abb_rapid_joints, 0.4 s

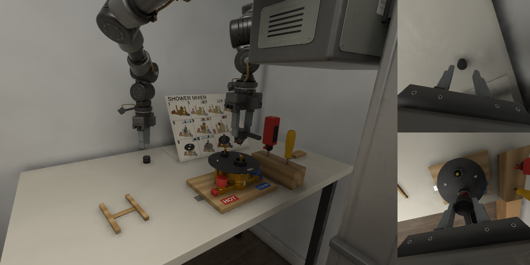R joints 91 -22 -112 116 -70 -9 42, 283 61 204, -1 0 -100, 7 -100 0, 40. L joints 81 21 -124 63 -53 8 9, 619 275 84, -1 0 -100, 79 -62 -1, 44. Torso joints 919. Base. Camera -206 494 386, 83 -48 -29, -49 -87 4
T_ROB_R: MoveAbsJ [90.8,-21.5,-112.0,116.0,-69.8,-9.4,41.9], vmax, fine, tool0;
T_ROB_R: g_MoveTo 39.9;
T_ROB_L: MoveAbsJ [81.4,20.9,-123.8,63.2,-52.6,7.7,9.4], vmax, fine, tool0;
T_ROB_L: g_MoveTo 44.0;
Set_torso [918.6];
Set_base [0.0,0.0,0.0];

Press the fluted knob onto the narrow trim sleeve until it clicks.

T_ROB_R: MoveAbsJ [90.5,-19.6,-112.4,113.2,-68.6,-7.9,37.0], vmax, fine, tool0;
T_ROB_R: g_MoveTo 30.8;
T_ROB_L: MoveAbsJ [79.6,17.4,-125.3,54.3,-52.4,12.9,6.2], vmax, fine, tool0;
Set_base [-2.2,0.0,0.3];
